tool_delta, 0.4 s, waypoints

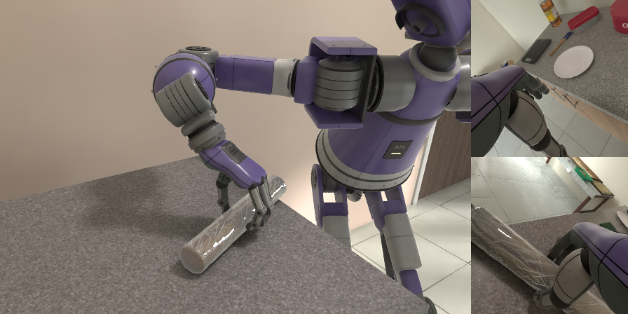R 20 378 590, 0 100 0, 90 0 -43, 45, tips 16 16 124, 21 76 126, 4 75 125, -13 73 122. L 448 167 346, 0 100 0, -9 0 100, 96, tips 15 12 123, 21 -106 124, 4 -106 125, -13 -107 122. Camera 406, 1 41 91, 100 -2 0

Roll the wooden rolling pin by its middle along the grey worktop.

R506456503500500500512t499495500i500507500m500507500r500509500 L500500500
